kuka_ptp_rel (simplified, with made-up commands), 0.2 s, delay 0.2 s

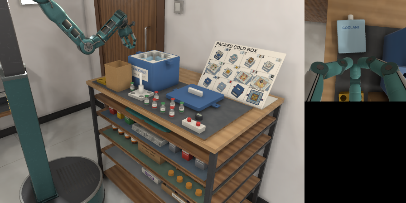R joints 3 29 101 43 -94 114, 601 61 1065, 37 5 -93, -25 -96 -16, 4, tips 0 -14 153, 12 7 153, -3 2 152. Torso joints 776. Base. Camera -172 -1360 1438, 50 75 -44, 83 -56 0

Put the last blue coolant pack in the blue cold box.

PTP_REL {A1 -0.36, A2 0.67, A3 -1.54, A4 -0.66, A5 1.53, A6 1.07}
GRIP(19.9)
SET_thumb({thumb_x 0.0, thumb_y -11.8, thumb_z 0.1})
SET_index({index_x 11.2, index_y 6.0, index_z 0.4})
SET_middle({middle_x -13.9, middle_y 8.0, middle_z 0.1})
